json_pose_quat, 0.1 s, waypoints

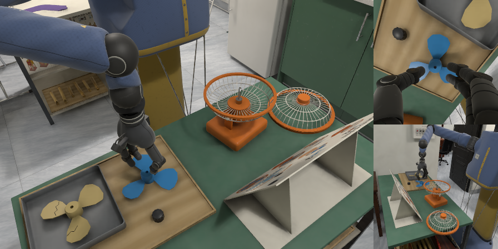R 603 -346 86, 0 0 -100, -90 -44 0, 50, tips 0 -37 176, 15 36 178, -15 36 178. Camera 1140 -468 755, -64 32 -70, 50 87 -5
{"arm": {"position": [0.603, -0.346, 0.086], "rotation": [0.001, 0.848, -0.530, 0.003], "gripper": 0.050, "thumb": [0.000, -0.037, 0.176], "index": [0.015, 0.036, 0.178], "middle": [-0.015, 0.036, 0.178]}}

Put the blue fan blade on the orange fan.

{"arm": {"position": [0.603, -0.336, 0.086], "rotation": [-0.001, 0.838, -0.545, 0.001], "index": [0.015, 0.035, 0.178]}}
